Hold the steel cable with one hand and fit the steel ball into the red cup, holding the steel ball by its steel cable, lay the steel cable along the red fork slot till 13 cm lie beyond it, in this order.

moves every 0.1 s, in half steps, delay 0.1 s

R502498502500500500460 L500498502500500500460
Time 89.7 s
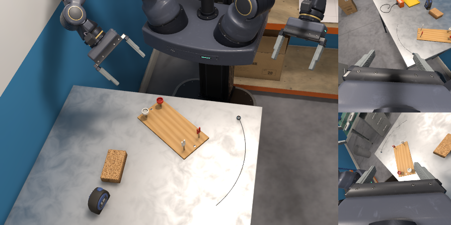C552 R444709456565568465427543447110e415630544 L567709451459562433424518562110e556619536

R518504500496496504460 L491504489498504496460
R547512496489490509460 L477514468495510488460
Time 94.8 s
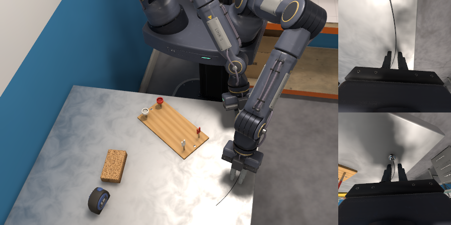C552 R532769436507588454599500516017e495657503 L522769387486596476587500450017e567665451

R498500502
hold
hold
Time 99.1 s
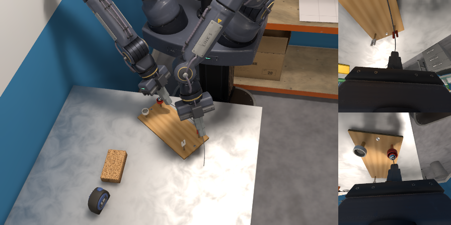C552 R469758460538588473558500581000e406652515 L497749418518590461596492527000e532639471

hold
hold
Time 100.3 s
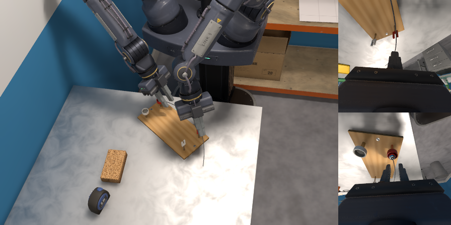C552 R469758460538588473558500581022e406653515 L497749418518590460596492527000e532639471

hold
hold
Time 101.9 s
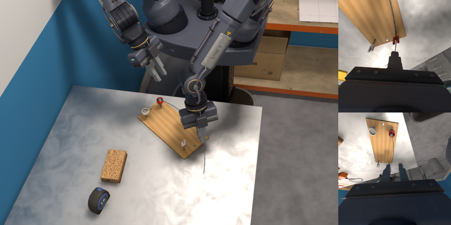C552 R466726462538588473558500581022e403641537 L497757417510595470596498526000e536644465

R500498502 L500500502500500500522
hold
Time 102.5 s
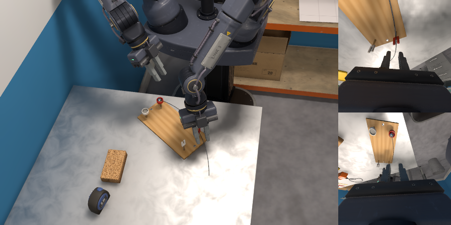C552 R466726462538588473558500581022e403641537 L497757417510595470596498526022e536644465

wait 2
L504472500500500500511
L504444500
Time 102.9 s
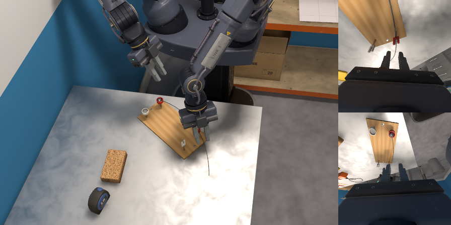C552 R466726462538588473558500581022e403641537 L497757417510595470597498526022e536644465

L504422502
L504416504
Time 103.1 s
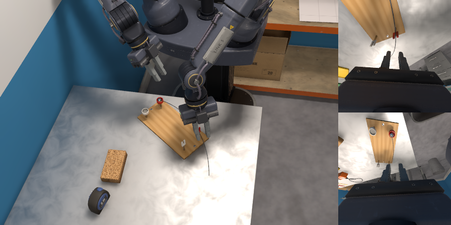C552 R466726462538588473558500581022e403641537 L498749417510595470597498526028e539641467

L501410508
L499414510
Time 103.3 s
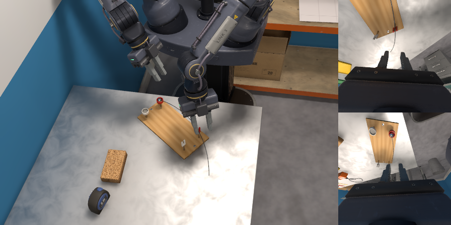C552 R466726462538588473558500581022e403641537 L498740417510595470596498526033e542638471

L499422512
L501436510
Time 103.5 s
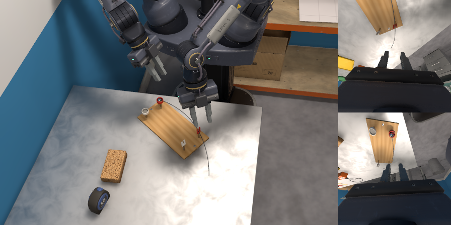C552 R466726462538588473558500581022e403641537 L498731419510595470597498526033e545634474

L499464506
hold
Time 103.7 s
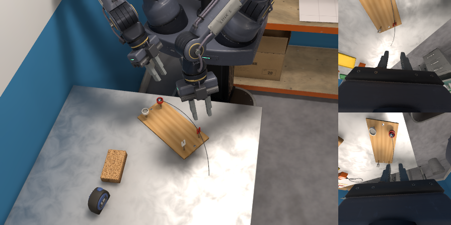C552 R466726462538588473558500581022e403641537 L498725419510595470597498526033e547632478

hold
L502500502
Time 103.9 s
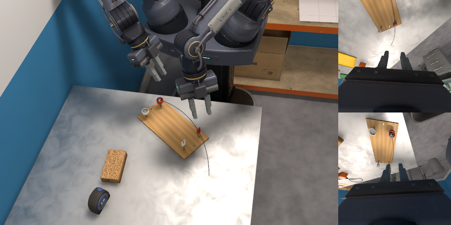C552 R466726462538588473558500581022e403641537 L497724420510595470597498526033e548632478

hold
hold
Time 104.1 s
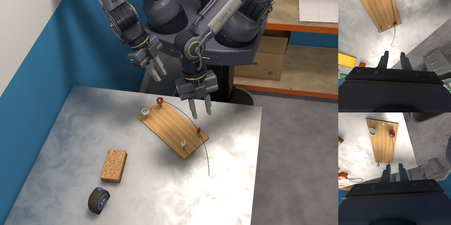C552 R466726462538588473558500581022e403641537 L498724420510595470596498526033e547632478

hold
hold
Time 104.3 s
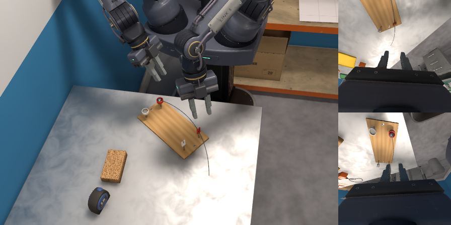C552 R466726462538588473558500581022e403641537 L498724420510595470596498526033e548632478

hold
hold
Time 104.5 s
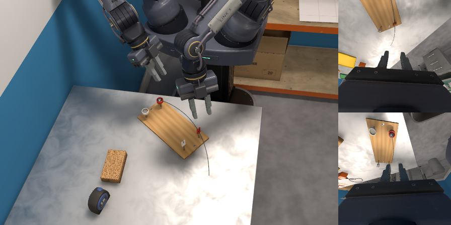C552 R466726462538588473558500581022e403641537 L498724420510595470596498526033e548632478

hold
hold
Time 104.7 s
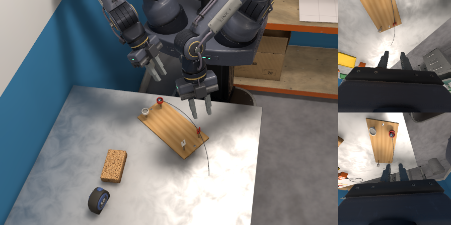C552 R466726462538588473558500581022e403641537 L498724420510595470596498526033e548632478

done
